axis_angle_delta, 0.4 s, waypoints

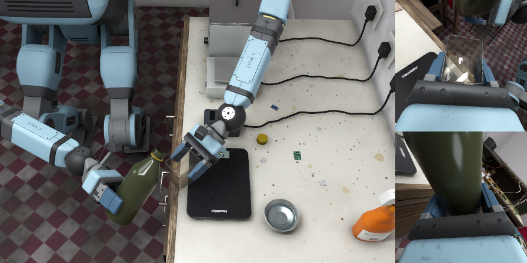R 694 313 818, 65 76 0, 49 -41 77, 70. L 582 450 811, 59 -66 -47, -75 -66 -1, 60. Camera 1095 494 1670, -59 -1 -81, -3 100 0

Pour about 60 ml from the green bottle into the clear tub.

right position: -1.2 1.3 0.9; rotation: -0.69 -0.72 -0.03 15.9; gripper: 6.4
left position: -2.3 -0.2 0.0; rotation: 0.00 0.03 -1.00 8.0; gripper: 5.6
